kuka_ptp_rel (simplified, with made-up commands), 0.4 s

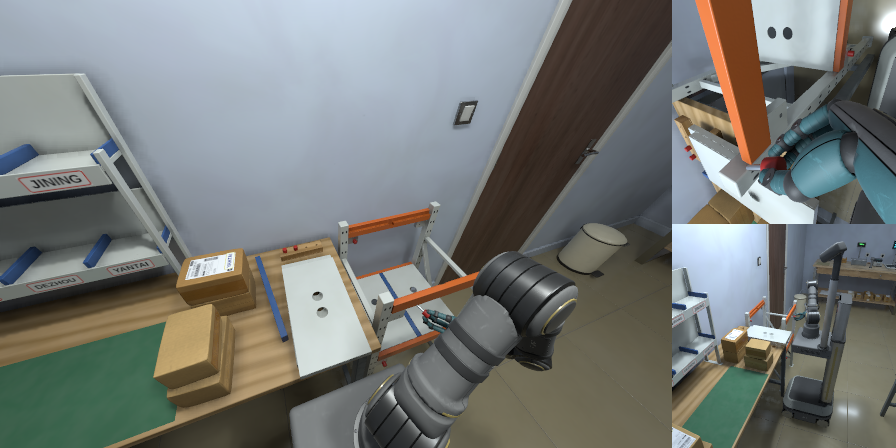R joints 70 32 -18 122 55 85 9, 244 -222 122, 73 67 15, 21 0 -98, 11, tips 14 27 104, 18 51 105, 3 50 105. Torso joints 527. Base. Camera 20 130 711, 74 -25 -63, -33 -94 0

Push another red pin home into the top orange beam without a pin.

PTP_REL {A1 1.67, A2 7.42, A3 -1.70, A4 2.03, A5 2.21, A6 -1.31, A7 6.14}
GRIP(0.0)
